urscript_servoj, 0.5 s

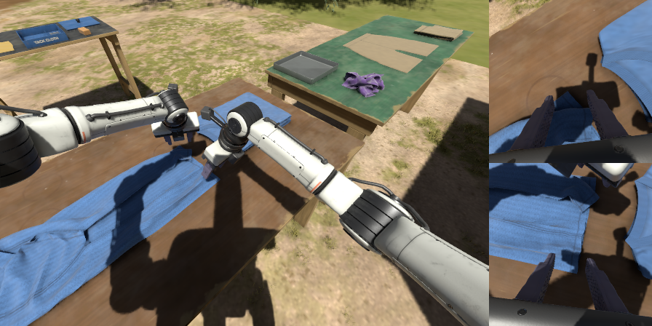R joints 53 -2 -52 66 44 -77 -2, 564 100 866, 22 39 -89, 78 -62 -8, 52. L joints 81 22 -101 60 57 -62 70, 701 234 865, 48 23 -85, 33 -94 -7, 56. Torso joints 400. Base. Head 0 49. Camera 148 0 1366, 66 0 -75, 0 -100 0
servoj([0.9167, -0.0340, -0.9017, 1.1588, 0.7717, -1.3412, -0.0373]) # right
rq_move(151) # right
servoj([1.4094, 0.3798, -1.7706, 1.0408, 0.9951, -1.0821, 1.2158]) # left
rq_move(143) # left
set_torso([0.400])
set_base([0.000, 0.000, 0.0000])
set_head([-0.0002, 0.8499])

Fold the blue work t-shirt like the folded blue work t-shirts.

servoj([0.9044, -0.0814, -0.9166, 1.0352, 0.7543, -1.2530, -0.0773]) # right
servoj([1.3652, 0.3018, -1.8042, 0.8797, 1.0245, -0.9959, 1.1732]) # left
set_torso([0.399])
